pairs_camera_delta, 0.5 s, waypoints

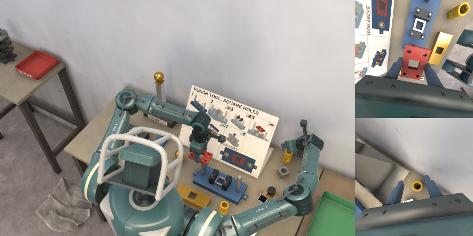R 497 115 1610, -11 8 99, 97 -21 13, 54. L 98 153 1534, 4 66 75, -48 67 -56, 56. Base. Camera 1429, -5 -66 -75

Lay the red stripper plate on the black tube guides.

R: position x=+0 y=+0 z=+0 | L: position x=+83 y=+49 z=-9 rotation rx=+0.1 ry=+2.2 rz=+2.2 grip=-10
